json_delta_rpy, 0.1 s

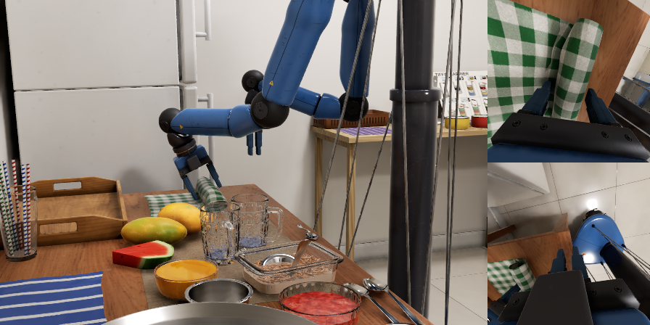R 387 -159 871, 0 1 -100, -83 -56 -1, 16. L 454 77 795, -34 -23 -91, -76 -51 41, 67. Base. Camera -227 1548 1176, 35 -92 -18, -94 -35 -2

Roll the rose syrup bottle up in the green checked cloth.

{"left": {"position": {"x": 1.7, "y": 0.9, "z": 10.5}, "rotation": {"roll": 2.2, "pitch": -3.7, "yaw": 0.0}}}
